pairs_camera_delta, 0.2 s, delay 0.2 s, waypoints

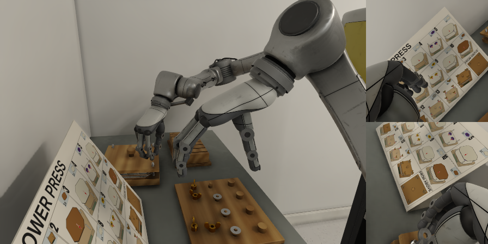R -97 100 748, -2 94 33, -56 27 -78, 16, tips 16 34 134, 26 65 135, 6 67 135, -11 47 60. L 60 68 401, -1 94 33, 100 0 5, 104, tips 9 10 133, 25 -112 135, 6 -113 135, -11 -113 131. Base. Camera 454, 2 -94 -33

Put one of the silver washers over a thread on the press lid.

R: position x=+2 y=+25 z=+9 grip=-14 thumb thumb_x=+0 thumb_y=+11 thumb_z=-3 index index_x=-1 index_y=-5 index_z=-2 middle middle_x=+0 middle_y=-6 middle_z=-2 ring ring_x=+0 ring_y=-1 ring_z=+0 | L: position x=+0 y=+0 z=+0 | base forward=+0 left=+0 turn_left=+0.0
